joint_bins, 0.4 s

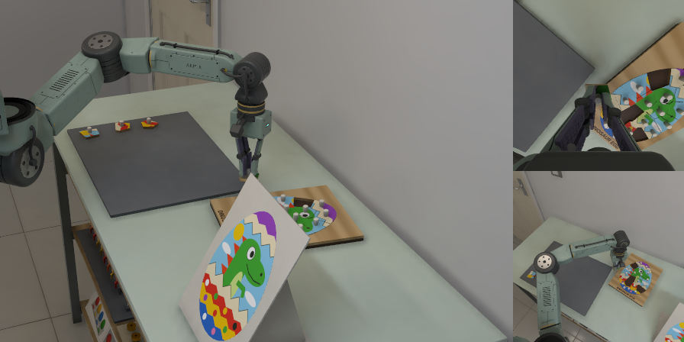R joints -46 108 89 91 -108 -91 -86, 766 -6 904, 0 0 -100, 65 -76 -1, 9. Torso joints 610. Base. Camera 126 -1505 1766, 35 81 -47, 92 -39 2

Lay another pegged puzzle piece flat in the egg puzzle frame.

161 133 137 120 121 134 46 1 128 128 128 128
